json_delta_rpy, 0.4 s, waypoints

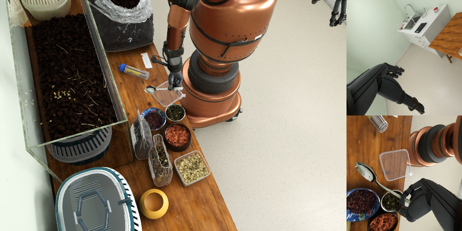R 285 -407 136, 61 -42 -67, -35 61 -71, 0, tips 15 31 90, 16 40 91, 5 38 52, -8 36 47. L 462 -14 631, 0 0 -100, -100 0 0, 81, tips 13 10 103, 18 -89 104, 3 -89 105, -11 -90 102. Camera 929 -712 1180, -44 23 -87, 35 93 7

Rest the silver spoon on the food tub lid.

{"right": {"position": {"x": -46.8, "y": 44.5, "z": -75.8}, "rotation": {"roll": -8.9, "pitch": 10.8, "yaw": 8.6}, "thumb": {"thumb_x": 3.2, "thumb_y": 15.1, "thumb_z": -9.1}, "index": {"index_x": 2.9, "index_y": -12.7, "index_z": -10.0}, "ring": {"ring_x": 0.0, "ring_y": 0.0, "ring_z": -0.1}}, "left": {"position": {"x": -0.1, "y": 0.0, "z": 0.0}}}
